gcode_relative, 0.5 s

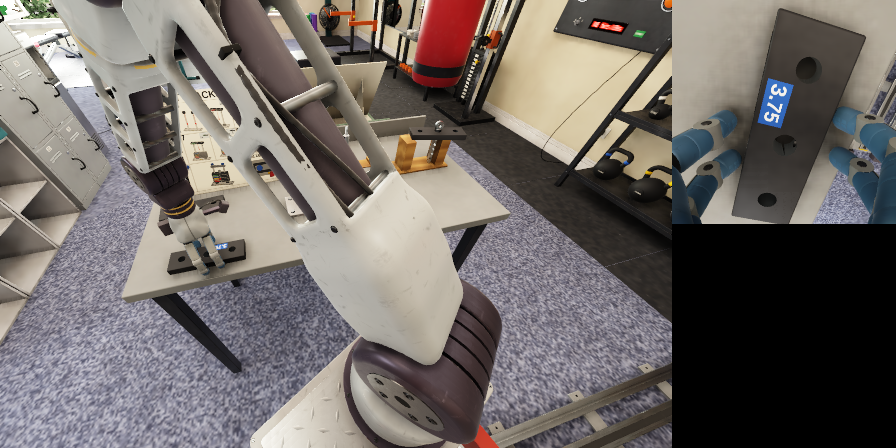R 796 131 818, -1 0 -100, -99 15 1, 75, tips 18 -44 147, 18 46 147, -18 46 147, -18 -45 146. Base. Head -41 46. Camera 292 138 1329, 53 -45 -72, -65 -76 0

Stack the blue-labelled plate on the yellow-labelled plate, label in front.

G91 G1 X0.0 Y0.0 Z0.0 A0.0 B0.0 C0.0 S67.0
M100 (thumb) 0.0 6.1 0.0
M100 (index) 0.0 0.5 0.0
M100 (middle) 0.0 -7.5 0.0
M100 (ring) 0.0 1.4 1.0
